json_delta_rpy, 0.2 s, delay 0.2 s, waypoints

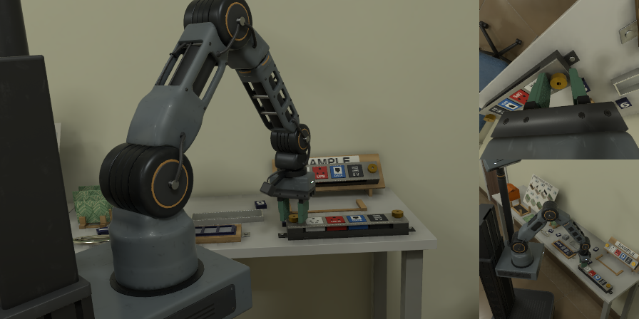R 481 60 52, 0 0 -100, -33 94 0, 35. Base. Camera -324 -649 458, 65 72 -24, 73 -68 -6

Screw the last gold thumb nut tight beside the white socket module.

{"arm": {"position": {"x": 0.0, "y": -0.3, "z": 0.2}, "rotation": {"roll": 0.1, "pitch": 0.0, "yaw": 55.9}}, "base": {"forward": 0.1, "left": 0.0, "turn_left": 0.0}}
